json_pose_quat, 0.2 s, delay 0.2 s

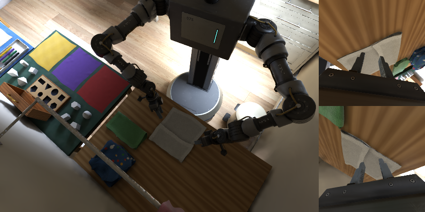R 514 -54 857, 28 48 -83, -79 -37 -48, 40. L 561 220 860, 17 -45 -88, 71 -56 42, 40. Base. Camera 819 195 1949, -29 -24 -93, -47 88 -8
{"right": {"position": [0.514, -0.054, 0.857], "rotation": [0.291, -0.829, 0.478, 0.002], "gripper": 0.040}, "left": {"position": [0.561, 0.220, 0.860], "rotation": [0.248, 0.883, 0.398, -0.015], "gripper": 0.040}, "base": [0.000, 0.000, 0.000]}

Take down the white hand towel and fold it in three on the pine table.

{"right": {"position": [0.485, -0.036, 0.846], "rotation": [0.201, -0.785, 0.586, -0.005]}, "left": {"position": [0.525, 0.216, 0.848], "rotation": [0.173, 0.856, 0.487, -0.006]}}
